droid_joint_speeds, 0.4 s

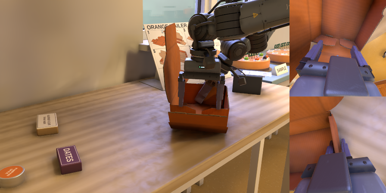R joints -7 9 -49 75 30 -41 30, 352 -85 806, 49 -4 -87, -10 -99 -1, 24. L joints -5 7 -18 86 -24 -78 -51, 363 147 865, 1 0 -100, -100 5 -1, 93. Torso joints 747. Base. Camera 404 945 1133, 14 -94 -30, -99 -14 0

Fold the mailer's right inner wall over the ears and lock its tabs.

[0.00, 0.00, 0.00, 0.00, 0.00, 0.00, 0.00, 0.79, 0.00, 0.01, -0.01, 0.00, 0.01, 0.00, 0.01, 0.02, 0.000, 0.000, 0.000, 0.000]
